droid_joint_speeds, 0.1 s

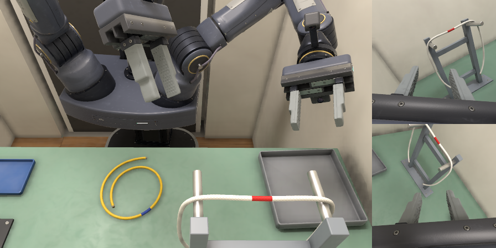R joints -50 37 10 58 -39 58 -10, 498 202 1161, 64 40 -66, 76 -42 49, 42. L joints -56 -42 -63 109 5 13 -90, 465 440 1093, 98 -17 -8, -19 -87 -46, 52. Torso joints 383. Camera 801 268 1429, -67 -7 -74, -11 99 0

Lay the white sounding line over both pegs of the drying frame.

done
